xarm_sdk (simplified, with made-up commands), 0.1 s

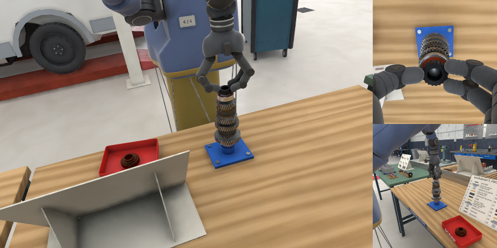R 608 -58 256, 1 0 -100, 10 99 0, 27, tips 0 -26 159, 15 22 160, -15 23 160. Base. Camera 1253 -279 631, -81 11 -58, 23 96 -13
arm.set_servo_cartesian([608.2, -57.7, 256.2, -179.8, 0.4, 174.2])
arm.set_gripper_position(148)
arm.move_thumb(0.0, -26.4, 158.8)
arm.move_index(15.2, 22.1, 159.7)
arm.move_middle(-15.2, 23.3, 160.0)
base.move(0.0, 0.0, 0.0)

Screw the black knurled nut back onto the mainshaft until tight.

arm.set_servo_cartesian([609.0, -57.8, 254.0, -180.3, 0.4, 149.7])
arm.set_gripper_position(66)
arm.move_thumb(0.0, -16.8, 155.4)
arm.move_index(15.2, 13.8, 156.3)
arm.move_middle(-15.2, 11.6, 154.0)
base.move(0.0, 0.1, 0.0)
